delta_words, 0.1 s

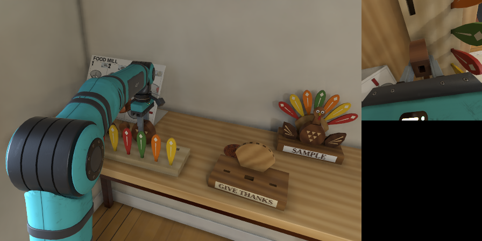R -129 508 873, 0 100 0, -32 0 -95, 36. Camera 606, 2 48 88, 100 -4 0

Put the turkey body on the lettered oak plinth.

R up 20 near 1 close 10
